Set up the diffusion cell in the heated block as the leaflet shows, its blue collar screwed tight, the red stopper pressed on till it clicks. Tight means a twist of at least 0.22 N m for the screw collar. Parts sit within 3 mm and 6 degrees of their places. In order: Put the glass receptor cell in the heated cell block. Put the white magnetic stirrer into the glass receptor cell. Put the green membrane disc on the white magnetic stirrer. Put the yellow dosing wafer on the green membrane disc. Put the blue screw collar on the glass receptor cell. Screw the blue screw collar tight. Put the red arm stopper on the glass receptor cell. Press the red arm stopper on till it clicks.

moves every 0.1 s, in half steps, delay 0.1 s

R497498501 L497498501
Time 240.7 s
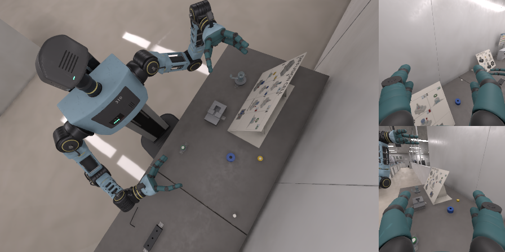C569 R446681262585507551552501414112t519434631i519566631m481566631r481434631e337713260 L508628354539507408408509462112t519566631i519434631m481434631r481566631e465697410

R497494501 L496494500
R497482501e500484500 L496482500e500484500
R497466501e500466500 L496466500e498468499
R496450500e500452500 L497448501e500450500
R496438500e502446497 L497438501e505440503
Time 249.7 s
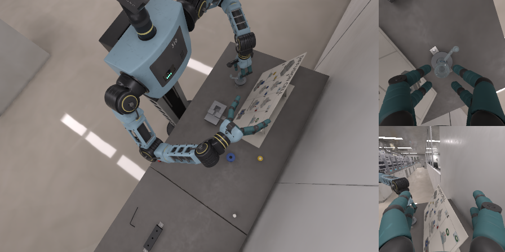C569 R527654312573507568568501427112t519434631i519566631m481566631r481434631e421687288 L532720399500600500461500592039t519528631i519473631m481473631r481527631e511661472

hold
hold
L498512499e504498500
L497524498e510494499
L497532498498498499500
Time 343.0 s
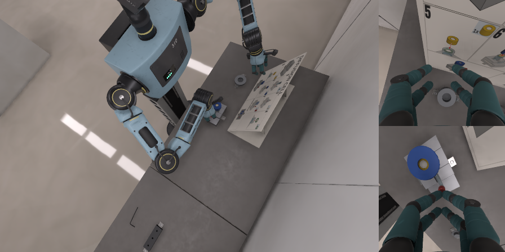C569 R483723337500600500548500412000t519494632i519508632m481506632r481492632e444663272 L556716397532594489470500405036t519526631i519474631m481475631r481526631e522639473

R498502499t500516491i500476487m500476486r500523487
R498504499t500518489i500473483m500472482r500527483
R497506501t500511495i500483491m500482491r500517491
R497506501t500504499i500493497m500493497r500507497
Rt500501499i500496498m500496498r500503498
R498502499500502500500t500501499i500497498m500496498
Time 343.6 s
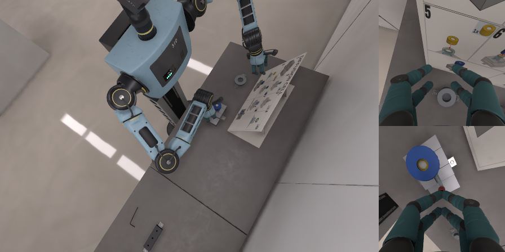C569 R483724337500600500548500412000t519496630i519506631m481505631r481494631e444664272 L556716397532594489470500405036t519526631i519474631m481475631r481526631e522639473

hold
hold
R496504500m500496498r500504498
R496510500
R497514498t500501500
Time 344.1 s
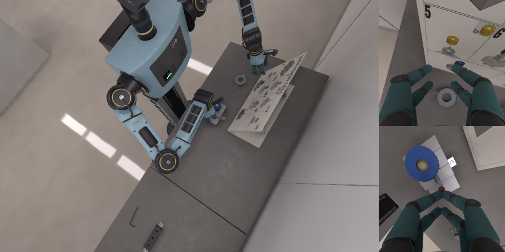C569 R483724337500600500547500412000t519495630i519508631m481505631r481492631e444664272 L556716397532594489470500405036t519526631i519474631m481475631r481526631e522639473

R498516499t500505498i500489495m500490495r500510495
R497518498t500514493i500475486m500476485r500524486
R498520496t500522486i500465474m500466473r500535474
Rt500522486i500464473m500466473r500535474
R498516499499500502500
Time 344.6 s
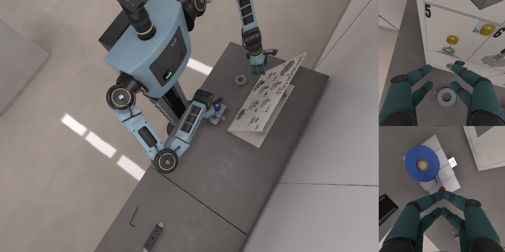C569 R483725337501600500547500412000t518498628i519508630m481504630r481494630e443664272 L556716397532594489470500405036t519526631i519474631m481475631r481526631e522640473

R497510501i500464474m500466473
R496504500
R496498500t500521488i500463474m500465473r500535474
R497494501
hold
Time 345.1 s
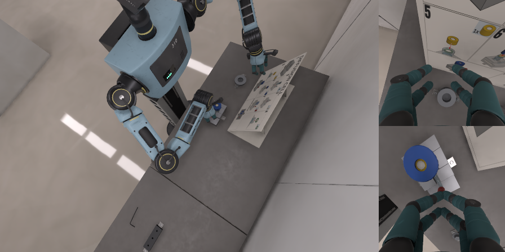C569 R483725337501600500547500412000t518498629i519507631m481503630r481494630e443664272 L557716397532594489470500405036t519526631i519474631m481475631r481526631e522640473

hold
R496498500t500522486
Ri500464473
hold
R498498499t500521487m500466474r500534475
R498490499t500511493i500476484m500478485r500523485
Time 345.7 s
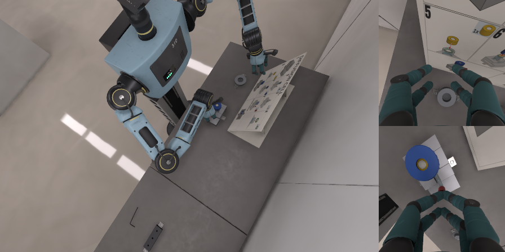C569 R483724337500600500547500412000t518498629i519507631m481503630r481494630e444664272 L556716397532594489470500405036t519526631i519474631m481475631r481526631e522639473

R498478499t500488501i500503497m500506498r500496498
R497454501500504500500t500474502i500523500m500527501r500476501
R497432501500510500500i500526501m500528501r500473501
R497414501500514500500t500481501r500478502
R496410500500514500500r500490500
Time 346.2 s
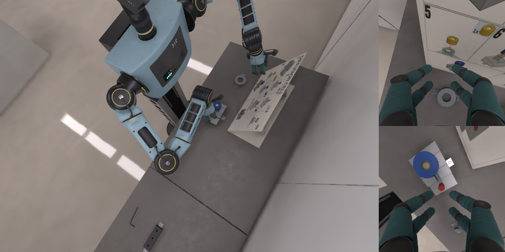C569 R483715337500600500544500410035t518474631i519525631m481526631r481474631e445662271 L556716397532594489470500405036t519526631i519474631m481475631r481526631e522639473

R496418500500514500500i500504500m500504500
R497432498500512500500m500501500e519466493
R498456499499510502500e519466493
R498476499t500501500i500499500m500499500r500501500e515470495
Re508484498
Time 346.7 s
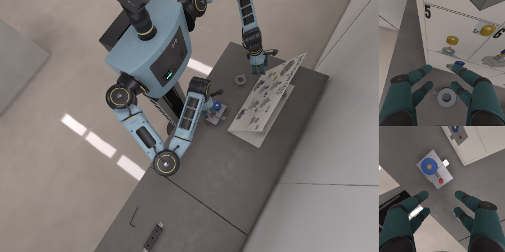C569 R483699337501600500535500406047t518468631i519532631m481532631r481468631e449655269 L556716397532594489470500405036t519526631i519474631m481475631r481526631e522639473

R497498501500502500500
hold
hold
hold
hold
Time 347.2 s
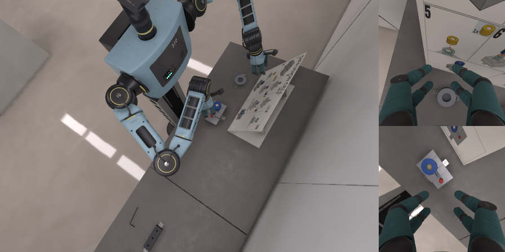C569 R483699337500600500534500406046t518469631i519531631m481531631r481469631e450653269 L556716397532594489470500405036t519526631i519474631m481475631r481526631e522639473

hold
hold
hold
hold
hold
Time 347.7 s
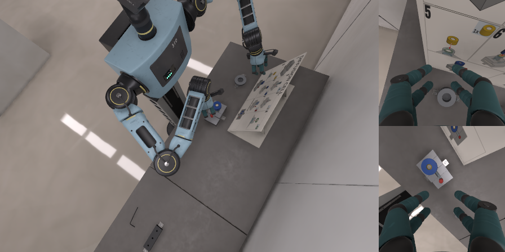C569 R483699337500600500534500406046t518469631i519531631m481531631r481469631e450653269 L556716397532594489470500405036t519526631i519474631m481475631r481526631e522639473

done
